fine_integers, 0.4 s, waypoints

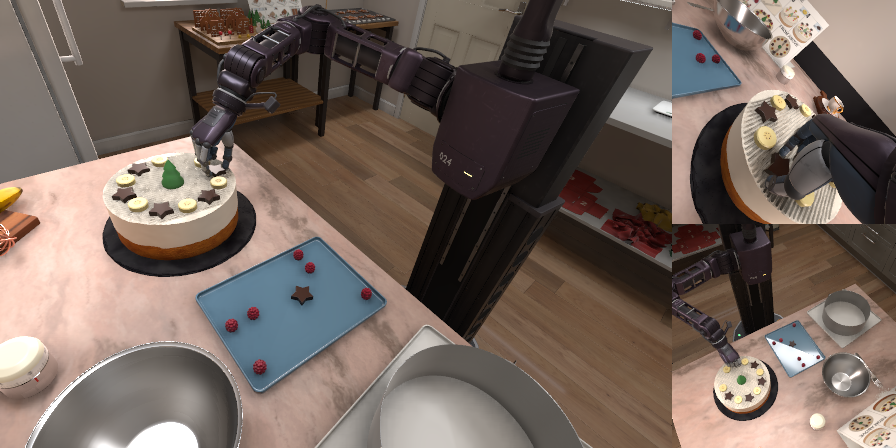R 534 -257 112, 3 1 -100, 93 36 3, 17, tips 12 19 105, 13 60 105, 6 37 61, -9 35 53, -18 33 49. Base. Camera 705 366 527, -47 -59 -66, -83 54 11
53437,-25707,11180,17691,25727,311,1711,1220,1874,10466,1269,6009,10533,569,3680,6101,-870,3481,5292,-1805,3273,4850,0,0,0

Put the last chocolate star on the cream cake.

53499,-25720,12162,17690,25727,311,1730,1234,1855,10469,1269,6005,10530,526,3660,6232,-865,3374,5542,-1727,3282,5035,-11,-1,0
